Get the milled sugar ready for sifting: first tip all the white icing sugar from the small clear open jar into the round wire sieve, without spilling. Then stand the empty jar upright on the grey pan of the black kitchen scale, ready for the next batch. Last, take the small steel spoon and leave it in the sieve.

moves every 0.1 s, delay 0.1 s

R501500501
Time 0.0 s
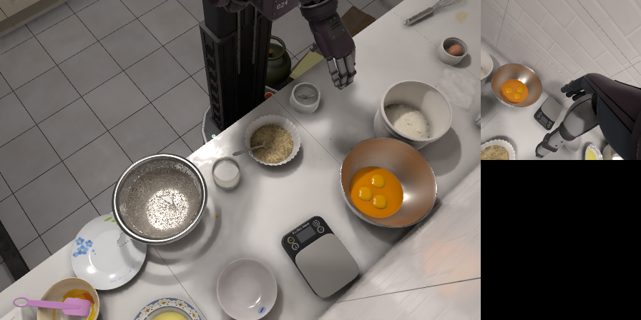C567 R544658371501600500563500423081t513490603i518589604m503590605r489590602l476588586e462618400

Rt500499500i500502500
Rt500493497i500508496m500505498r500502499
Rt500486492i500514492m500511493r500508496l500504497
Rt499483489i500518488m500516489r500512493l499509493
Rt500486489i500516487m500516488r500518487l498515486
Rt500491492i500511490m500512491
hold
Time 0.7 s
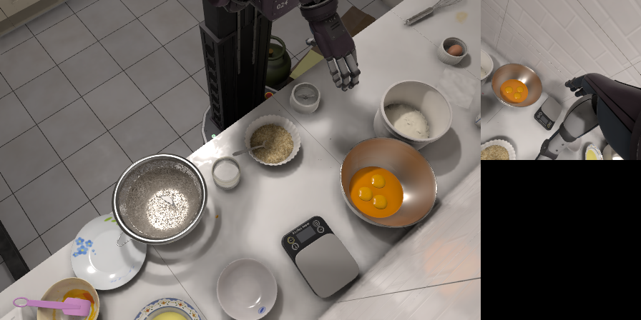C567 R544658371501600500563500423081t512472592i518606594m503607594r489605593l476597579e462618400

Rr500504497
hold
R501500501l499503497
Re499497499
Rl499503496e498492497
Rl500502497e498488496
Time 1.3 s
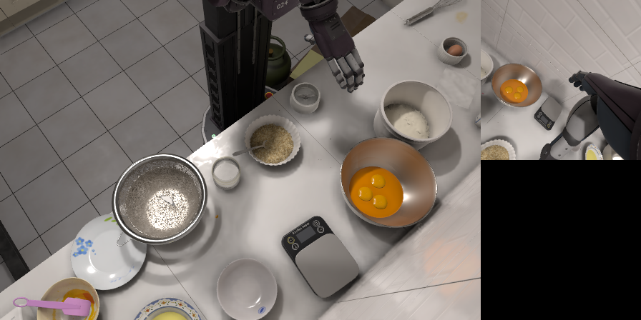C567 R544658371501600500563500423081t512469589i518610590m503611591r489611588l474603572e462617399

R501501501e498487496
Re499486496
Rl499502497e499485496
Re499486496
R501499501e499489496
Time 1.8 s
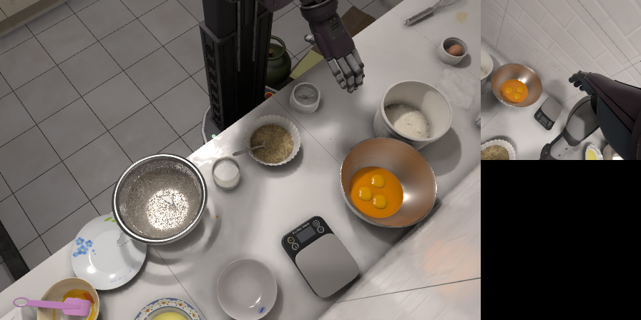C567 R544658371501600500563500423081t512469589i518610590m503611591r489611588l475603572e462609397

Re499494497
hold
hold
hold
hold
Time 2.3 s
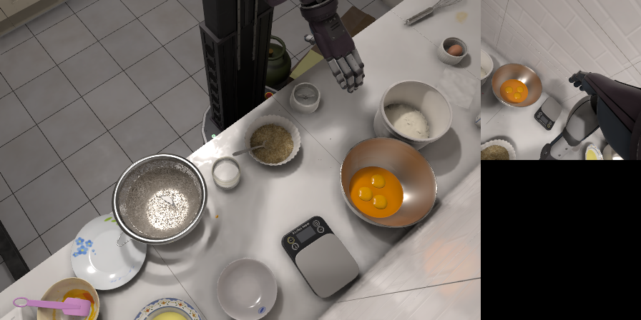C567 R544658371501600500563500423081t512469589i518610590m503611591r489611588l475604572e462608397

hold
R501501501
R502504500501500498500
R503508498503500496500
R503512496504501494500e493517486
R504516495506501492500e491523482
R505521494507502489500e488529480
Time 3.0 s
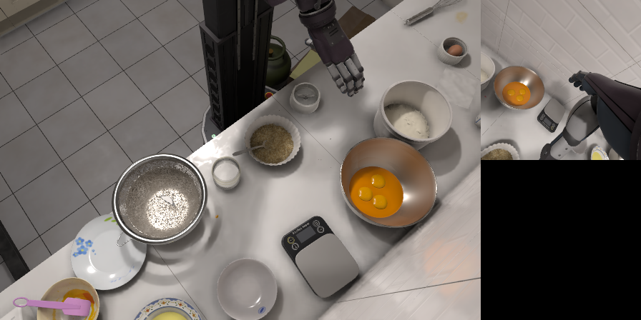C567 R545661370507600504563499422081t512469589i518610590m503611591r489611588l474604571e460613392

R505525495509503487500e486535480
R504528496510503485500e483542481
R503531497512504483500e481548483
R501533498514506482500e478553487
R498534499515508481500e476557493
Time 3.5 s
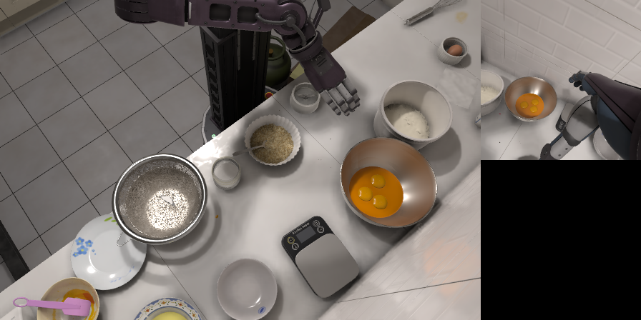C567 R548675367532592521558498419081t512469589i518610590m503611591r489611588l474604571e451635383

R495534501515509479500e473561501
R492534504516511478500e471564509
R488533507517513478500e469565519
R481531504515515479500e468563530
R471531490507520485500e470559539
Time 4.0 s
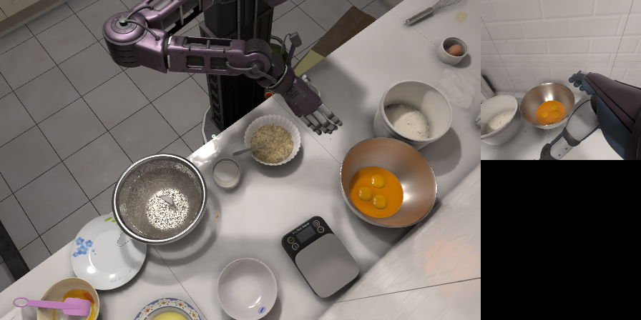C567 R544691369567566534542504409081t512469589i518610590m503611591r489611588l474605571e437666389

R460533471499527494500e475557544
R454534462494532499500e484560547
R452536463493535501500
R452538468494536502500
R454537476496536501500e510557547
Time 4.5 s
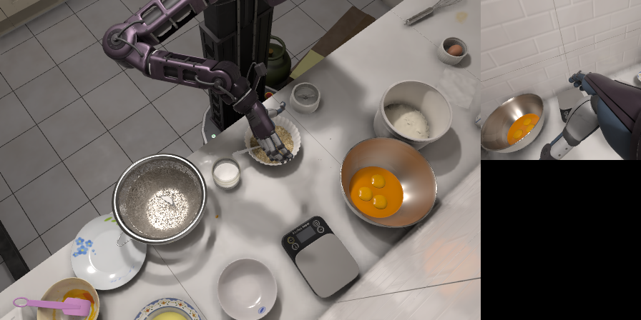C567 R523708353581558493493497400081t512469589i518610590m503611591r489611588l474605570e430696413

R457537484497536500500e517553547
R462534493498535499500e524549545
R467533500499534499500e531547543
R472530505499532499500e535542539
R478526509500530499500e538537536
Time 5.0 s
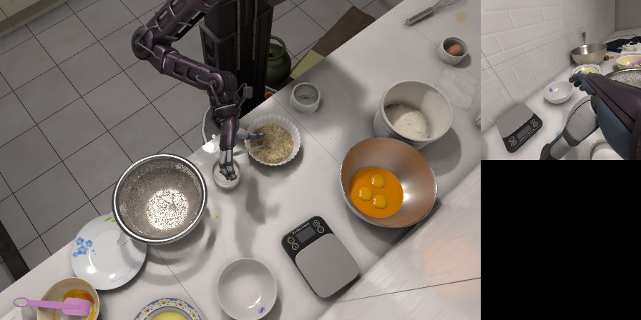C567 R504724347566556450443495418081t512469589i518610590m503611591r489611588l474605570e439716432

R483523513500528498500e539531532
R489519515500525498500e538525528
R493515517500523498500e537520524
R496512517500520498500e534516520
R498509515500517498500
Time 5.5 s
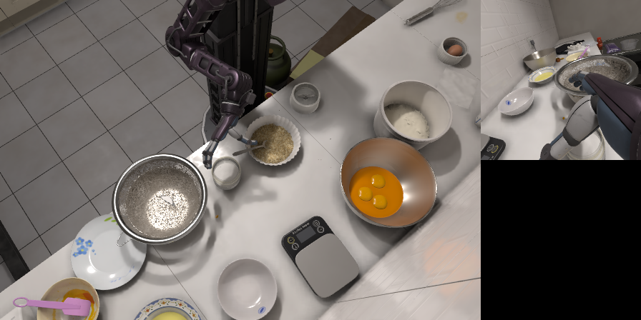C567 R494735353536554424410498456081t512469589i518610590m503611591r489611588l474605570e461732450

R499506513500513499500
R501504511500510499500
R501503508500507499500
R501502504500504500500
R501500502
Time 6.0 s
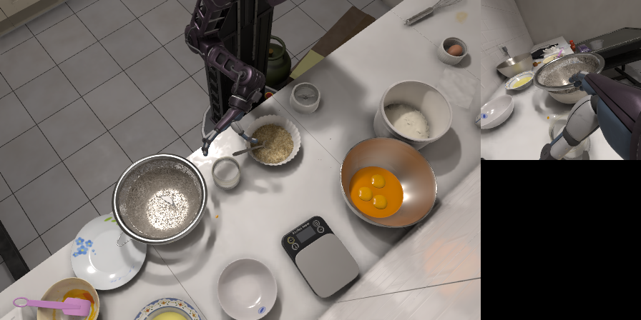C567 R493738359522553418403500474081t512469589i518610590m503611591r489611588l474605570e470735455

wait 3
R501500500
hold
R502500500
hold
hold
R501501500t500501500i500499501m500499501r500498501l500499501
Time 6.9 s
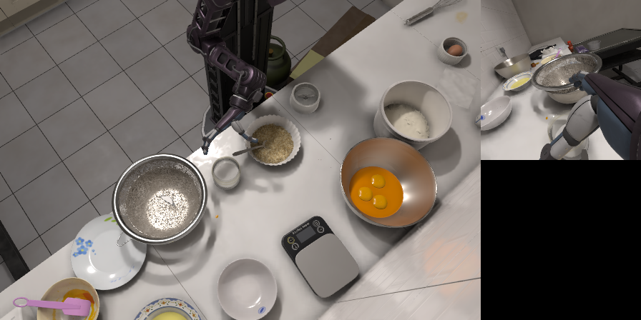C567 R493738359521553418403500475081t512469589i518610590m503611591r489611588l474605570e470735455

R498509499t500507506i500488509m500488509r500487509l502489511
R494519497t500512509
R491528495i500488509m500488509r500488509l501495505e492497503
R490532494t500507505i500495503m500495503r500496503l500497502e492497501
R493529493t500504503i500495503m500495503r500496503e496499499
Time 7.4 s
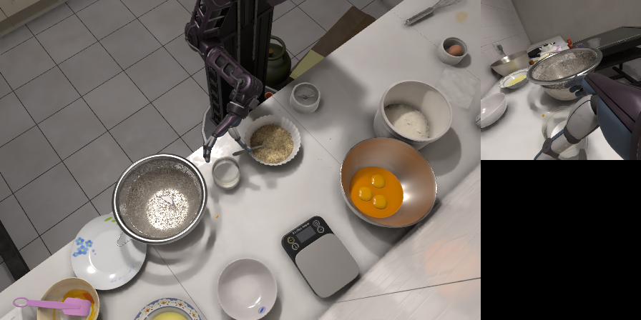C567 R489748357521553418403500475081t512480598i518597600m503598601r489598598l476594581e468734456

R498524492t500504502e501501496
R501520491t500501501i500499501m500499501e504502494
R503517491t500504501i500493503m500495502e504502493
R503515493t500498499i500500501m500499500e504502493
R503511494t500504501i500497501m500498501
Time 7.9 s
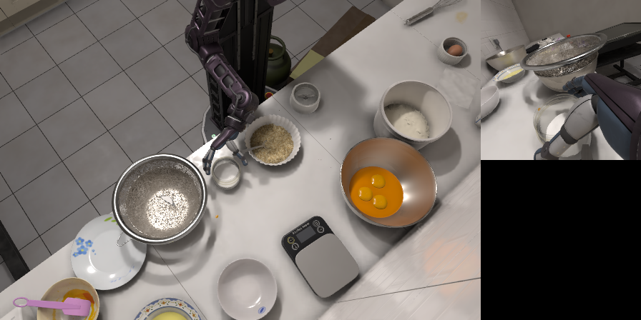C567 R489759353521553418403500475081t512485600i518591603m503593603r489595600l477590584e469735453

R502506497t500499500i500503499m500502500l500501499
Rt500501501
Rt500499500
Rt500503502i500493503m500494502r500494503l499495503
R501500500t500512504i500486504m500487503r500488503l499490505
Rt500512504i500486503m500487502r500488502l499494503
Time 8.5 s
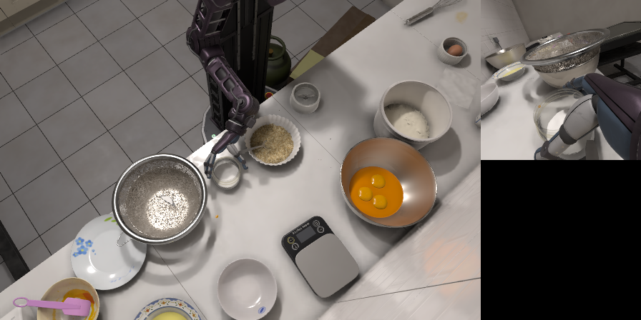C567 R489760352521553418403500475081t512485601i518592603m503592604r489592601l477586587e470735452

Rt500512502i500502499m500490500r500488500l500496502
Rt500501500i500498501m500499500r500495500l500501500
Rt500512502i500492502m500497500r500498500
Rt500522503i500483503m500493501r500496501
Rt500528503i499484502m500492501r500495501
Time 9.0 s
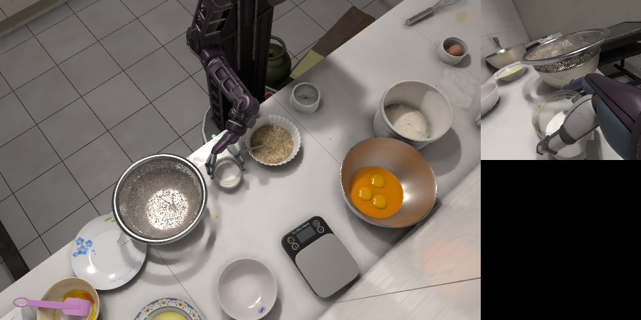C567 R489760352521553418403500475078t513493604i518583606m503584605r489583602l477579590e470735452

R501499500t501528502i499485501m500487500
R501491500t501530502i500482500m500486499r501494501l500497501
R501481500
R501469501t500530502l500497501
R501462501e494499494
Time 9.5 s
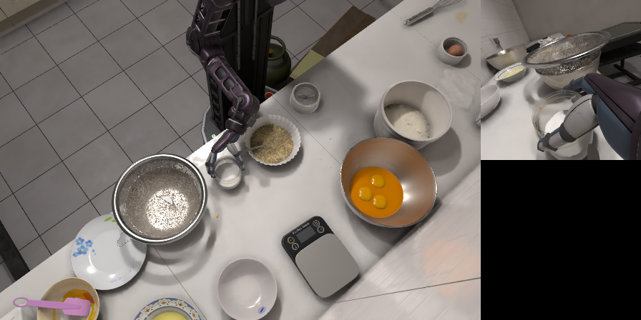C567 R489755352521553418403500475074t513495604i517579605m503583605r489583602l477577591e470735452

R501455500e493499490
R501451500
R501453500e510504490
R502460500e520507493
R502475500e517506496
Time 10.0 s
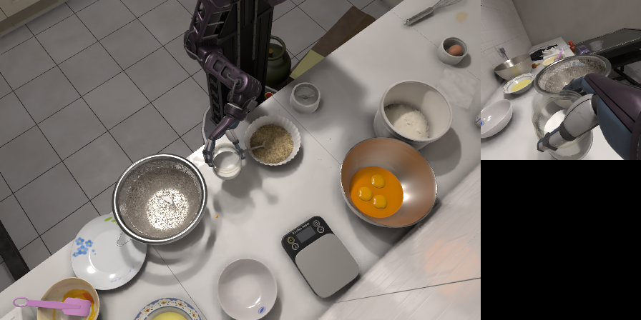C567 R489735352521553418403500475074t513495605i517579605m503584605r489583602l477577591e469735448

hold
hold
hold
Rt499530502
hold
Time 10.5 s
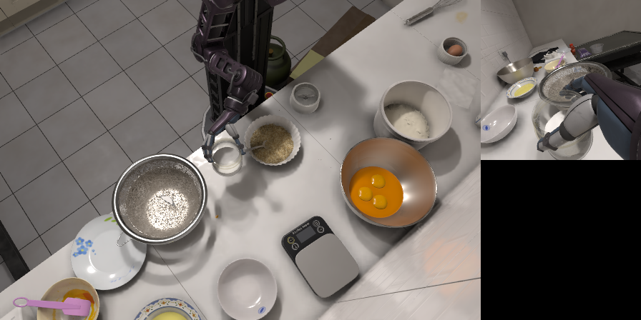C567 R489729352521553418403500475074t513495605i517579605m503584605r489583602l477577591e474737447

hold
hold
hold
hold
Rt498529502i501485501l500499500
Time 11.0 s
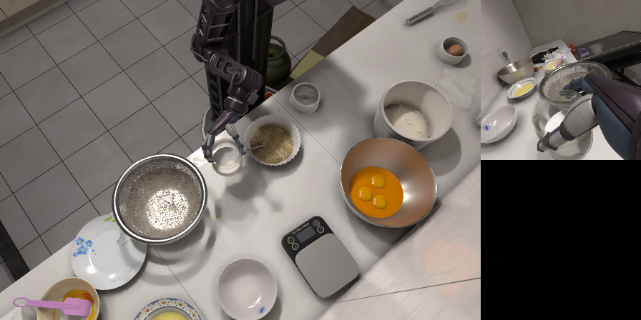C567 R489729352521553418403500475075t513495605i517580605m503584605r489583602l477577591e474737447

hold
hold
hold
hold
hold
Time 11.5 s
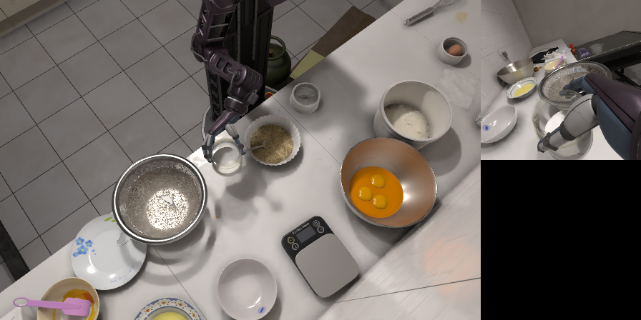C567 R489729352521553418403500475075t512495605i517580605m504584605r489583602l477577591e474737447

R485488494501499507500e502501495
R469477488503498514500e499500489
R458474484504497518500e486496483
R454478483504497519500e481495483
R450488482504497520500e483495490
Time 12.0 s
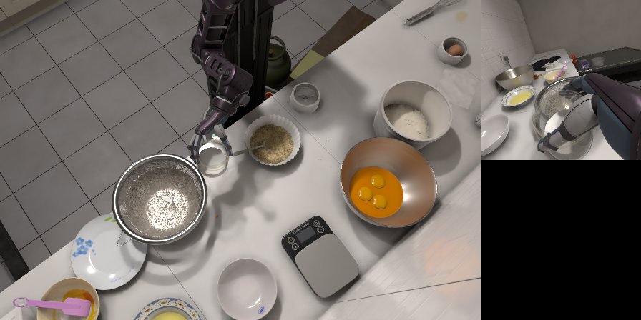C567 R476722347513560421406483471075t512495605i517580605m504584605r489583602l477577591e470736442

R448497482504497520500
R448502481503497520500
R447504481503498519500
R447505481504498519500e463480496
R448505481504498519500e464479495
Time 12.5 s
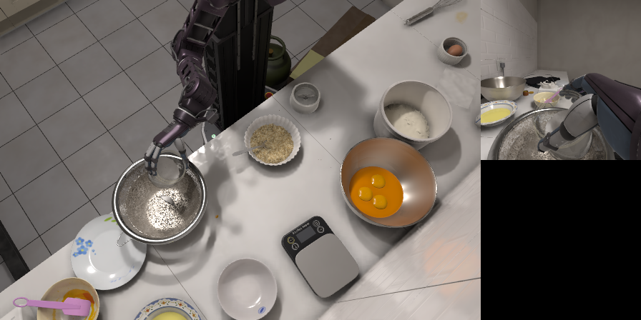C567 R452721338498566425416458465075t512495605i517580605m504584605r490583602l477577591e458731440

R453504482504497519500e470480494
R462504486505498519500e478483494
R479504492506499520500t500528502r500494501l501500500e487489494
R494505497507500520500e493494495
R504505500509501519500
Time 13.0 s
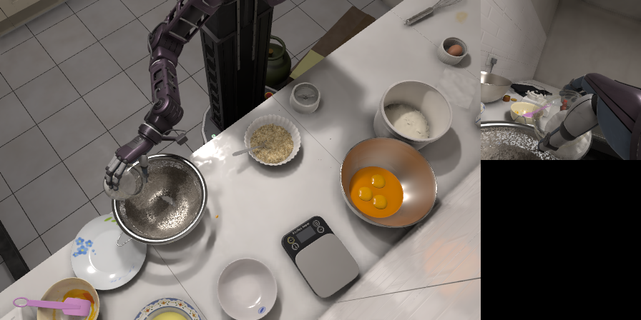C567 R429724330476568431438435457074t512495605i518580605m504584605r489583602l477577591e444722437

R507505501510501518500
R508506501511501517500
R508507501512501517500
R509507500512501517500
R509507500513501516500e496495489
